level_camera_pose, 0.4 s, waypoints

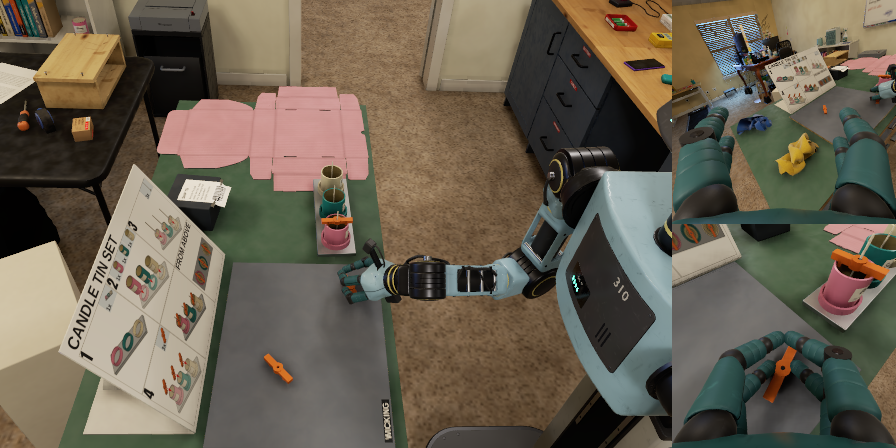R 68 874 727, -61 61 50, 64 0 77, 0, tips 19 -6 131, 19 8 131, -19 14 131, -19 -17 131. L 171 634 175, -83 16 53, 55 24 80, 112, tips 19 66 131, 19 -66 131, -19 -66 131, -19 66 131. Base. Camera 920, 3 70 71, 100 -5 0
R517718432439561550564500577000t500500500i500500500m500500500r500500500 L543659294417516553555524580112t500500500i500500500m500500500r500500500 B500500500

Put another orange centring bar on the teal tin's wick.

R512702438433562542553500585000t500502500i500496499m500495499r500505499 L543659294417516553555525580112
